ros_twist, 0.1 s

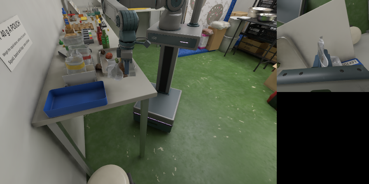R 556 -78 899, 4 -5 -100, 90 45 1, 5. Base. Camera 1029 191 1236, -69 -30 -66, -40 92 0

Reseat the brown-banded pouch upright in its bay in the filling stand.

twist: {linear: {x: 0.001, y: 0.001, z: -0.029}, angular: {x: 0.04, y: 0.04, z: 0.65}}
gripper: {position: 0.006}
cmd_vel: {linear: {x: 0.000, y: 0.000}, angular: {z: 0.00}}
